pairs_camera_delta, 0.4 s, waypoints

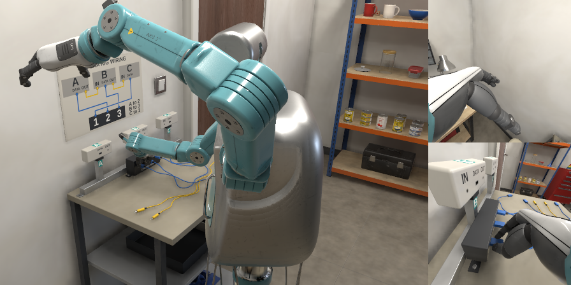R -326 96 1802, -41 66 64, 71 -21 67, 3, tips 11 35 123, 16 59 126, 7 45 63. L -329 -141 843, -37 31 88, 89 -15 43, 96, tips 15 12 123, 21 -106 124, 4 -106 125. Base. Camera 860, 2 -92 -39

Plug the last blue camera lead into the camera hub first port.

R: position x=-7 y=-1 z=+4 rotation rx=+0.3 ry=-1.1 rz=+0.2 grip=-3 thumb thumb_x=+8 thumb_y=+30 thumb_z=-13 index index_x=+7 index_y=-33 index_z=-17 middle middle_x=+0 middle_y=+0 middle_z=+0 | L: position x=-2 y=+0 z=+2 rotation rx=-0.1 ry=+0.0 rz=-0.1 | base forward=+0 left=+0 turn_left=+0.0
